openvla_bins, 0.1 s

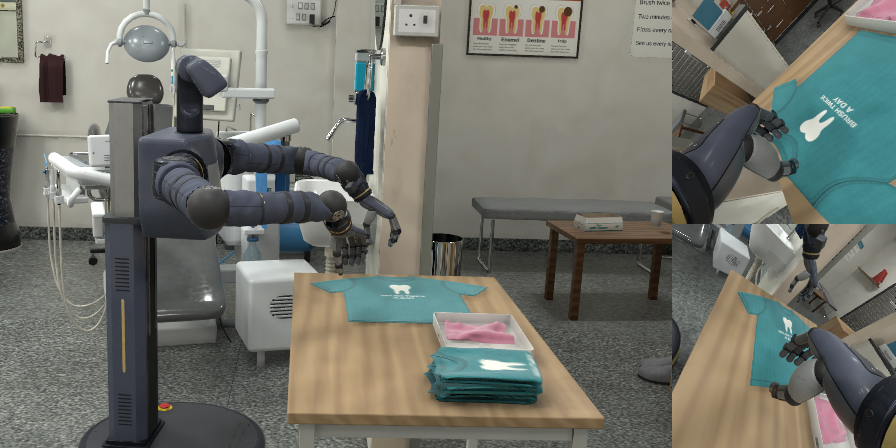R 20 102 2167, 7 93 35, 30 -35 88, 43, tips 15 18 124, 21 76 125, 4 76 125, -12 77 122, -27 79 109. L 129 51 2527, -3 98 20, -100 -5 7, 44, tips 15 -18 124, 21 -76 125, 4 -76 126, -12 -77 121, -28 -79 109. Base. Camera 705, 3 -98 -21

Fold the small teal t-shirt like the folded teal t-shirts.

128 128 127 128 128 128 116 128 128 128 128 128 128 128 128 128 128 128 128 128 128 128 128 128 128 128 128 128 116 128 128 128 128 128 128 128 128 128 128 128 128 128 128 128 127 128 135
